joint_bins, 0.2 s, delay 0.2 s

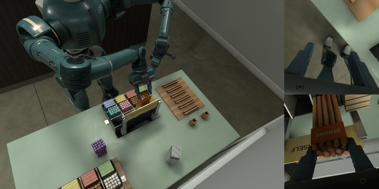R joints 107 12 -111 106 -105 83 118, 468 -36 250, 45 -21 -87, 40 91 -1, 52. L joints 90 59 -113 119 79 -70 75, 373 245 121, -1 0 -100, 21 -98 -1, 60. Torso joints 488. Base. Camera 668 -464 957, -24 49 -83, 81 58 10

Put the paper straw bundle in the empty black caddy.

114 124 117 123 113 120 136 110 128 128 128 128 128 128 128 140 129 128 128 128
